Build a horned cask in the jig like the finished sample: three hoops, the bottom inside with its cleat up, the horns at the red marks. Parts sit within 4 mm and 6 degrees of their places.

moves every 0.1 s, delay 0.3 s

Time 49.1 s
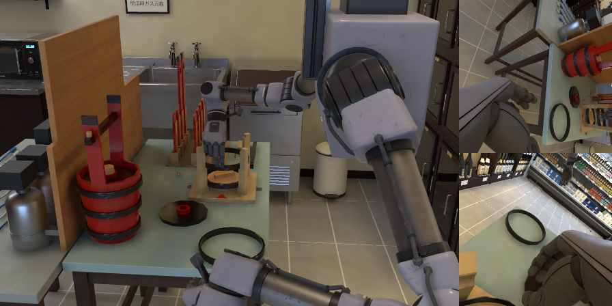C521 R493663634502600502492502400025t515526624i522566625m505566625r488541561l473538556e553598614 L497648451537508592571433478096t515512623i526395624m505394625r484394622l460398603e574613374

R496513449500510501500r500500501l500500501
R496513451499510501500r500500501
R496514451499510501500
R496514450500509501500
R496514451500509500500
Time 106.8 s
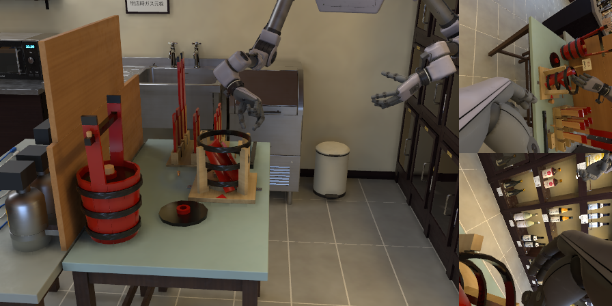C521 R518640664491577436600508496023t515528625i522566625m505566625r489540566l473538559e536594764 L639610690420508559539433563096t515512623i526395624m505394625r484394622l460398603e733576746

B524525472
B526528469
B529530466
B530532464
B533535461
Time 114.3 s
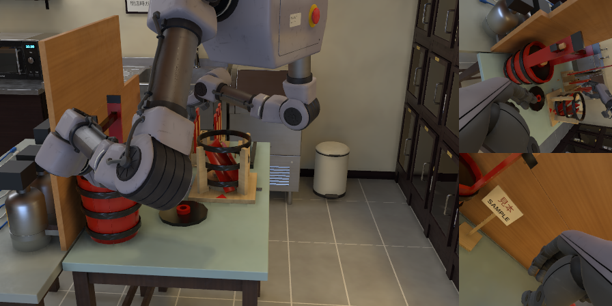C521 R462633647493594534406482528022t515528625i522566625m505565625r489540566l473538559e550600576 L440610516575508566553433448096t515512623i526395624m505394625r484394622l460398603e475576412

R515502502498528507500
R514502503499529508500
R514503503500529508500
R514504501501528507500
R514505501501528507500
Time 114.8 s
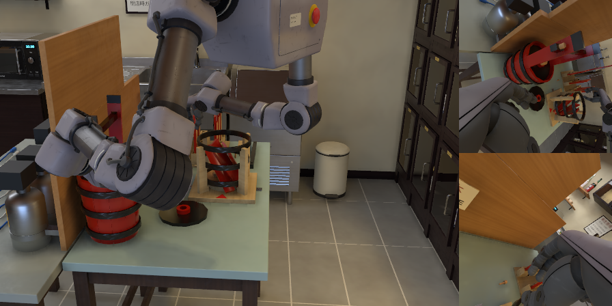C521 R470633649497595531437474573022t515528625i522566625m505565625r489540566l473538559e550600567 L440610516575508566553433448096t515512623i526395624m505394625r484394622l460398603e475576412

R514505501502529508500
R514505501503529507500
R514506500504529506500
R513506499505529506500
R513507499505528506500
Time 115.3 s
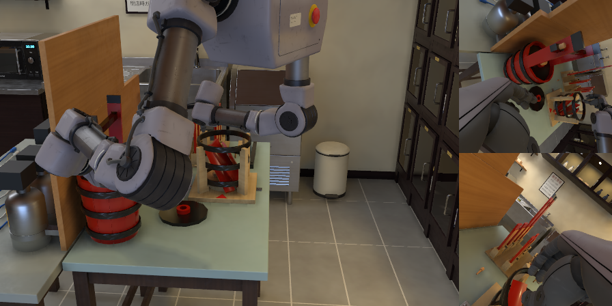C521 R478635650500594534488466593022t515528625i522566625m505565625r489540566l473538559e546600561 L440610516575508566553433448096t515512623i526395624m505394625r484394622l460398603e475576412

R512508498506529506500
R511508497506529505500
R511509497506529504500
R510509497507529502500
R509510496507528502500
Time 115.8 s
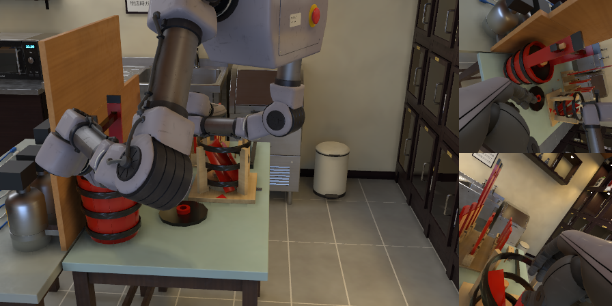C521 R485639650508591541542459581022t515528625i522566625m505565625r489540566l473538559e538600561 L440610516575508566553433448096t515512623i526395624m505394625r484394622l460398603e475576412

R507511495507528502500
R507512495507529501500
R505510495506525500500
R504508496504518499500
R502505498502511499500
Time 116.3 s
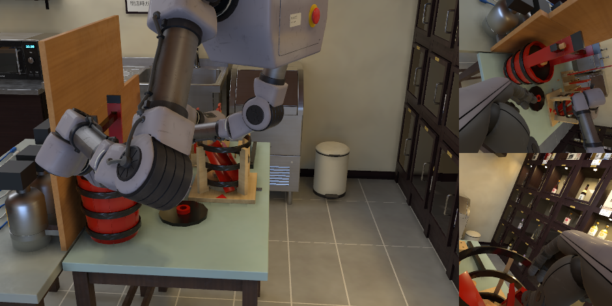C521 R491644648527585545578454541022t515528625i522566625m505565625r489540566l473538559e524599568 L440610516575508566553433448096t515512623i526395624m505394625r484394622l460398603e475576412

hold
R500500500
hold
hold
hold
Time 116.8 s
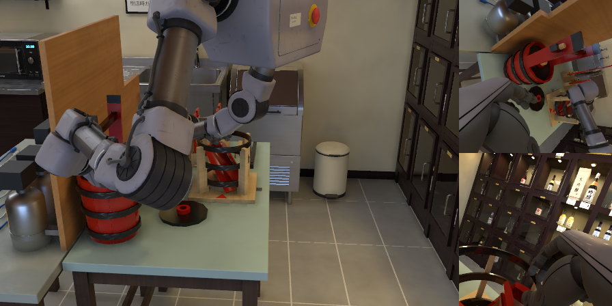C521 R493647646537582542585451519022t515528625i522566625m505565625r489540566l473538559e515596575 L440610516575508566553433448096t515512623i526395624m505394625r484394622l460398603e475576412

R503506502499499500500
R506511505499498501500
R507512505
R505510504
R503509504
R504509504
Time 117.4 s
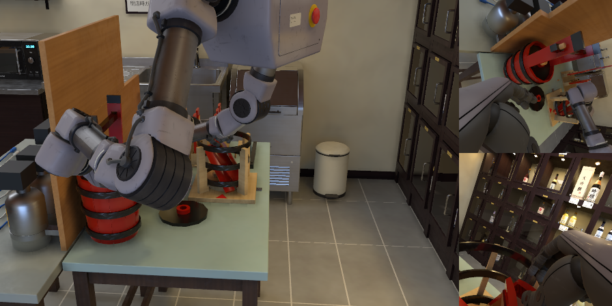C521 R495650648536583542585452521022t515528625i522566625m505565625r489540566l473538559e516596576 L440610516575508566553433448096t515512623i526395624m505394625r484394622l460398603e475576412

Rt499499499
hold
hold
Rt498497500
hold
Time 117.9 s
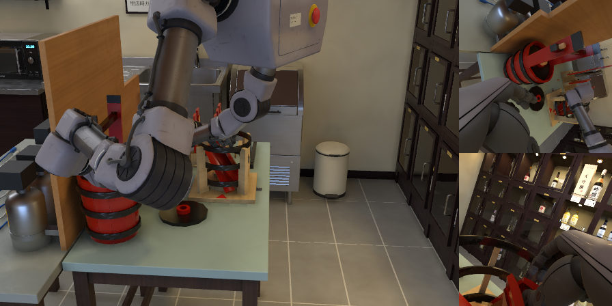C521 R496653650536583542585453521020t516530624i522566625m505565625r489540566l473538559e516596578 L440610516575508566553433448096t515512623i526395624m505394625r484394622l460398603e475576412

Rt499500501i500496500m500496500
Rt499502501i500495500m500495500
Rt499503501i499495500m500495500
Rt499504500i499494500m500495500
Rt499505500i499495500m500495500
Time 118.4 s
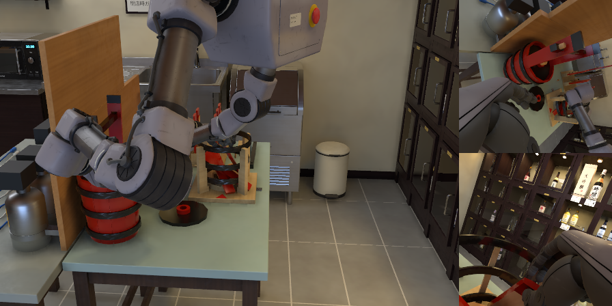C521 R496654650536583542585453521018t516530624i522564625m505563626r489540566l473538559e516596578 L440610516575508566553433448096t515512623i526395624m505394625r484394622l460398603e475576412

Rt500506500i499494500m500494500
R500500501t500503500i499494500m500494500
Ri500498499m500498499
Rt502518494i499492497m500493496r500500499l500500499
Rt504533485i499487493m500487492r500500497l500500497
